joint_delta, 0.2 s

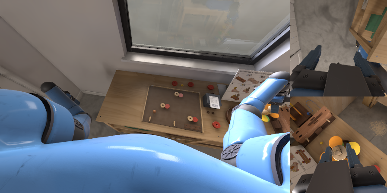R joints 44 52 49 -42 -94 77, 439 -774 1075, -40 -54 -74, -80 60 0, 42. L joints 60 27 77 0 -104 -60, 341 659 917, 0 0 -100, 0 -100 0, 94. Torso joints 742. Base. Camera 94 10 1650, 47 7 -88, 15 -99 0

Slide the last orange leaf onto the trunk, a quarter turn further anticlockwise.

R501503495503499499511 B500500500
